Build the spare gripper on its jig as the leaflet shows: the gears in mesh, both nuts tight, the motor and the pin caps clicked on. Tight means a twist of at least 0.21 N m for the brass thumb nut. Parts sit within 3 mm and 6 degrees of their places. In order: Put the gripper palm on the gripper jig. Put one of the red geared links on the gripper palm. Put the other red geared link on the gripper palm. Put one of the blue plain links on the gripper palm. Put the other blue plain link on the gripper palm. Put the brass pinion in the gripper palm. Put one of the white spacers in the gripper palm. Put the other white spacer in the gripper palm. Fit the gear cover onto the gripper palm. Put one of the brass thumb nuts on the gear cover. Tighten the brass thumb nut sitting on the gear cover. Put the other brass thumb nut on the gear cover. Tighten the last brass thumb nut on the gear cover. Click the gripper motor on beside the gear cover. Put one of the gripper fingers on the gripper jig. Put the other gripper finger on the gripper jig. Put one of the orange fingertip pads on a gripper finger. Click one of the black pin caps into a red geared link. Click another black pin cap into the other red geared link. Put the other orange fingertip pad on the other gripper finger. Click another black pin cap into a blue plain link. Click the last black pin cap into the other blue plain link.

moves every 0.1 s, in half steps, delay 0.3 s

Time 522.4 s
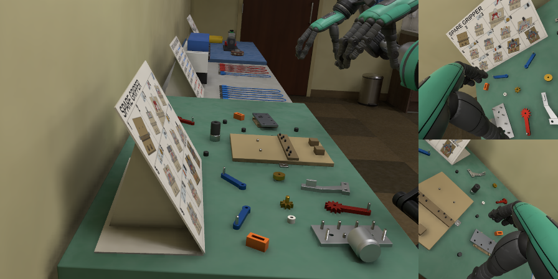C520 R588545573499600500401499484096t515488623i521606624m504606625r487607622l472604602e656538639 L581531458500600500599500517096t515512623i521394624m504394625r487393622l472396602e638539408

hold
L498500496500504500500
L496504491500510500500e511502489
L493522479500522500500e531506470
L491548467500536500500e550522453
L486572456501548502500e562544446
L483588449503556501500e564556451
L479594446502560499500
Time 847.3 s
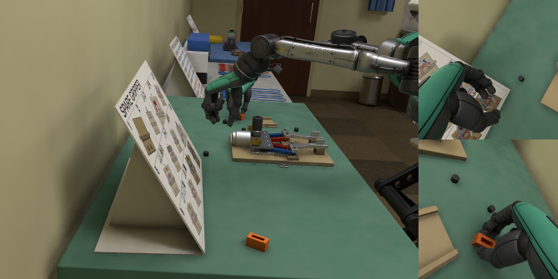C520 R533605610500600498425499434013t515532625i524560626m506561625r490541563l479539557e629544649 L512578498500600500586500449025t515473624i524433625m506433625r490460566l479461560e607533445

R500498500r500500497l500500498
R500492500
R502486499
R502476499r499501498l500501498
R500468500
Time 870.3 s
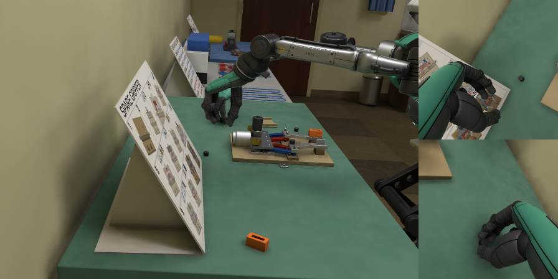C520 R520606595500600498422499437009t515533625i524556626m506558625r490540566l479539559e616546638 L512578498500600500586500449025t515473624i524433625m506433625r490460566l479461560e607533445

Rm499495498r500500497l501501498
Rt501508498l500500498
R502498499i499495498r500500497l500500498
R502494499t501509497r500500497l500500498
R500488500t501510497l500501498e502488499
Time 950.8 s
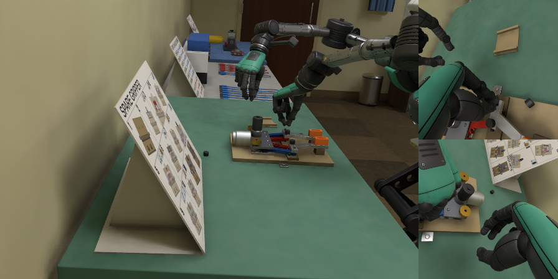C520 R538578572500600500449500414020t515529624i523564625m506565625r490540566l478539560e618534638 L565593554501600500564499423000t513458625i523453625m506449626r490459562l478460556e606521458

L506476504t501515500i501485500m500486500r500500502l500500502
L501490502i499489500m500492500r500500502
hold
hold
hold
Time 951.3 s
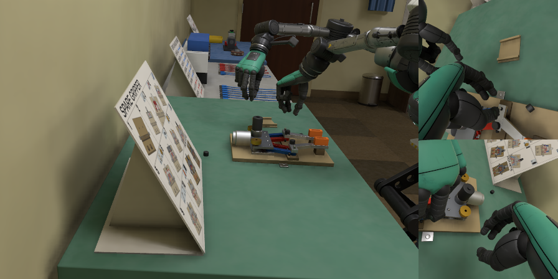C520 R538578572500600500449500414020t515529624i523564625m506565625r490540566l478539560e618534638 L567584555501600500564499423021t515471624i525436626m506434625r490459565l479461559e608516458

Lt500504501i500494501m499503498
Lt500516502i498482502m499516486
Lt500529501i497470500m499521470
Lt500532498i493470497m500518459
Lt500524497i494480496m501507466
Li495491497m501502483
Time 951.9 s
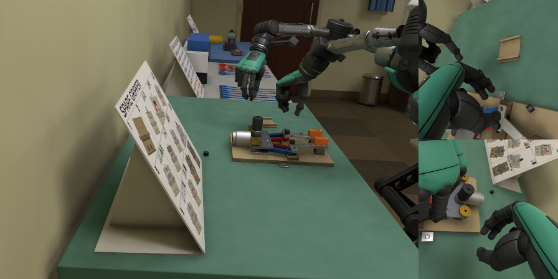C520 R538578572500600500449500414020t515529624i523564625m506565625r490540566l478539560e618534638 L567584555501600500564499423031t515479625i523425627m506439621r490459566l479461559e608516458

Lm500501494
Lm500500497
hold
hold
hold
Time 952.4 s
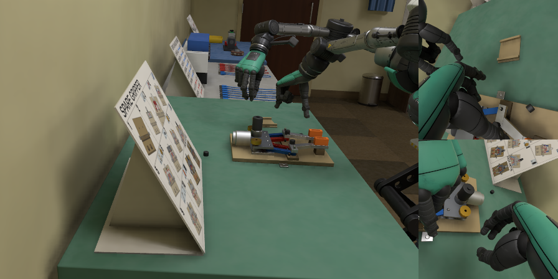C520 R538578572500600500449500414020t515529624i523564625m506565625r490540566l478539560e618534638 L567584555501600500564499423071t515512623i515395624m506457577r490459566l479461559e608516458

L508506503492498508500t500492502i500508502
L514512507483496516500t500486502i500514502
L519516509477494523500t500484501i500516501
L522518510474494526500t500488500i500512500
L524520510472494527500t500490500i500511500e501482558
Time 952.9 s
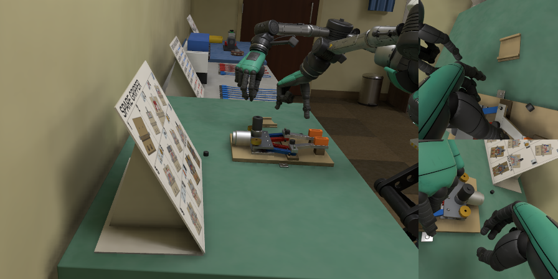C520 R538578572500600500449500414020t515529624i523564625m506565625r490540566l478539560e618534638 L567585555498600497565499424066t515508624i515399625m506456575r490459566l479461559e608515459

L524520510472494527500t500489500i500512500e498492562
L522522510473494529500t500488500i500512500e501490569
L522520510473494529500t500490500i500512500e506488578
L522522510473494529500t500491500i500505500e500504572
L524524510473496529500t500492500i500505500e489530567
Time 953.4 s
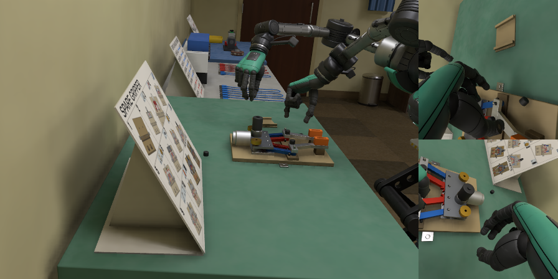C520 R538578572500600500449500414020t515529624i523564625m506565625r490540566l478539560e618534638 L572590557476593473569497428034t515488625i515421625m506456575r490459566l479461559e609509473

L522522510475496528500t500499499i500504499e485542563
L519522509475496528500t501496498i501510498m500500498r500500498l500500499e487546562
L518518508478496526500t500501500i499500500m500500499r499500500l500500501e490544554
L516516506482498520500t500495500i500502500l501500500e491542541
L509506505t500492499i500505499m500500498r500500498l500500498e492530518
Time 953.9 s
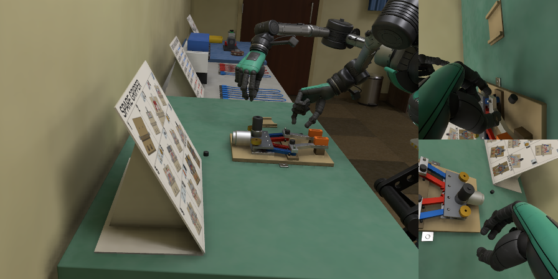C520 R538578572500600500449500414020t515529624i523564625m506565625r490540566l478539560e618534638 L577595559456576451573499432018t515477624i515431625m506456574r490459566l479461559e607512491

L503502501497500503500t500498500i500499500m500500501r500500501l501500500e492520501
Lt500498500i500502500m500500501r500500501e491518495
Lt499504501i499496501m500500502l500500501e491518493
Lt500502501
Le492518492
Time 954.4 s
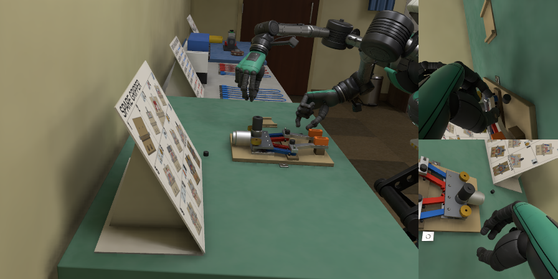C520 R538578572500600500449500414020t515529624i523564625m506565625r490540566l478539560e618535638 L579597560449565444574500433011t515472623i516435625m506457573r490460565l479461559e605522499

Lt500501500
Le492518492
Le492518492
hold
Le495516498
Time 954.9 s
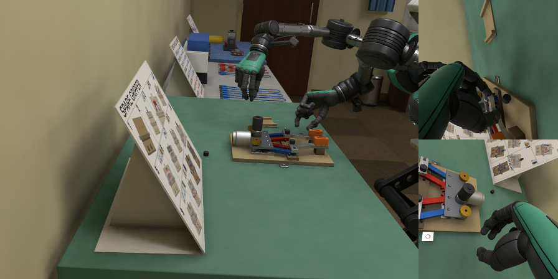C520 R538578572500600500449500414020t515529624i523564625m506565625r490540566l478539560e618534638 L579598560449565444574500433015t515474624i515432625m506457574r490460566l478461559e603526497

hold
hold
hold
L502508499
L502518499e494524502
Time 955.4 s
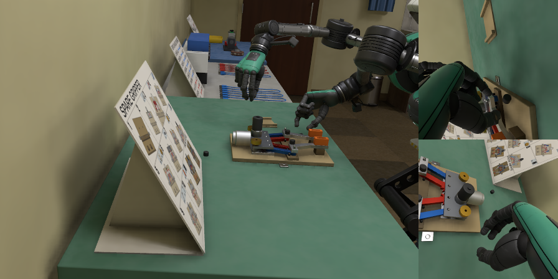C520 R538578572500600500449500414020t515529624i523564625m506565625r490540566l478539560e618534638 L579598560449565444574500433015t515475624i515432625m506457574r490460566l478461559e601529496

L500524500e493530499
L498524501e493532499
L500522500e494526496
L502522499e494528496
L500510500e497516497
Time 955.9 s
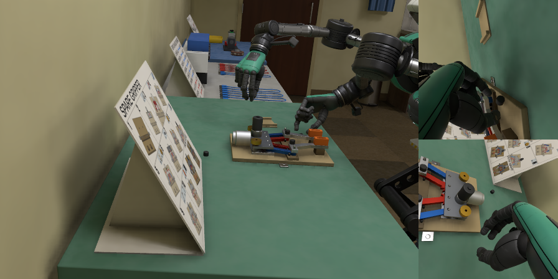C520 R538578572500600500449500414020t515529624i523564625m506565625r490540566l478539560e618534638 L579601560449565444574500433015t515475624i515432625m506457574r490460566l478461559e601533496

hold
hold
L500498500
Lt500497500i500502500
Lt500495500i500504500e498506494
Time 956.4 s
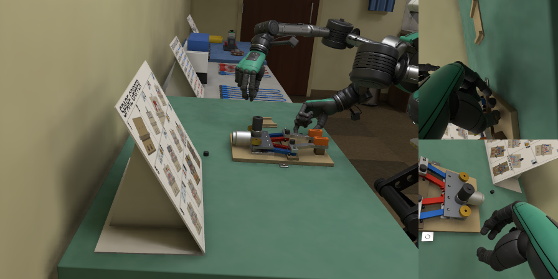C520 R538578572500600500449500414020t515529624i523564625m506565625r490540566l478539560e618534638 L579605560449565444574500433015t515475624i515432625m506457574r490460566l478461559e600538496

L498500501i500505500e497516497
Lt500496500i500505500e496522495
Lt500496500i500505500
L500500500i500505500e498516494
Lt500496500i501505500e497520493
Lt500496500i501505500
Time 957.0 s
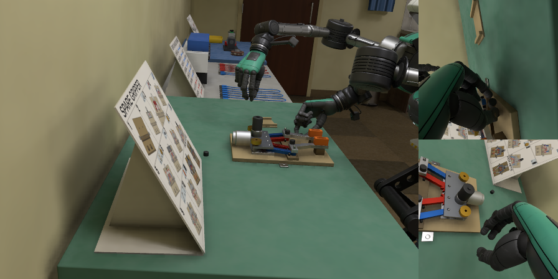C520 R538578572500600500449500414020t515529624i523564625m506565625r490540566l478539560e618534638 L579605560449565443574500433008t515470624i515437625m506457574r490460566l478461559e599541495

Lt501498499i501504499e498518496
Lt501493498i501508497m500500497r500500498l501500498e498522490
Li501507497r500500497
Lt501492498m500500497l501500497e499518492
Lt501495499i500504499m500500497r500500497
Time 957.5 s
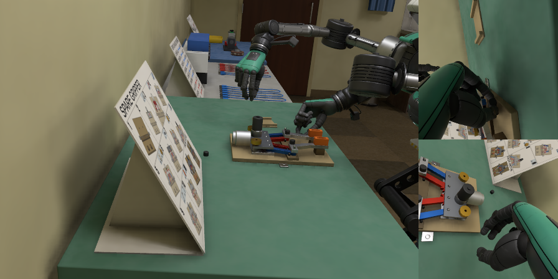C520 R538578572500600500449500414020t515529624i523564625m506565625r490540566l478539560e618534638 L579605560449565444574500433003t515467625i516441626m506457574r490460566l478461559e598545493

Lt501496499i500503499m500500497r500500497l500500498e498520494
L500498500m500500497l500499498e500520494
L500494500t501497499r500499498e500518494
L500486500t502496499e500512494
L500478500t501496499r500499500e499516492
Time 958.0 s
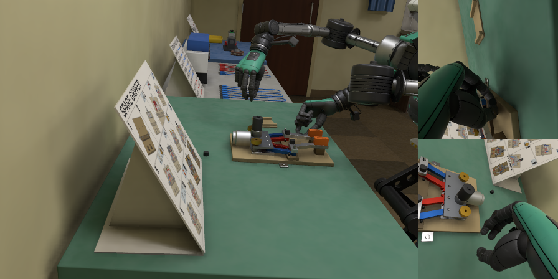C520 R538578572500600500449500414020t515529624i523564625m506565625r490540566l478539560e618534638 L579605560449565444574500433003t515467624i516441626m506456569r490460562l479461556e598550492

L500470500e501518491
L500468500e500514496
L502472499e500508496
L502484499e498506496
L500492500
